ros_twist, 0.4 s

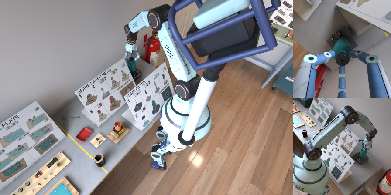R 436 -323 196, 0 0 -100, 100 -3 0, 43, tips 0 -29 146, 26 15 146, -25 15 147. Base. Camera 72 664 1121, 13 -58 -80, -95 -29 6

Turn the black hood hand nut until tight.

twist: {linear: {x: 0.000, y: 0.000, z: 0.000}, angular: {x: 0.00, y: 0.00, z: 1.95}}
gripper: {position: 0.043}
thumb: {thumb_x: 0.000, thumb_y: 0.000, thumb_z: 0.000}
index: {index_x: 0.000, index_y: 0.000, index_z: 0.000}
middle: {middle_x: 0.000, middle_y: 0.000, middle_z: 0.000}
cmd_vel: {linear: {x: 0.000, y: 0.000}, angular: {z: 0.000}}
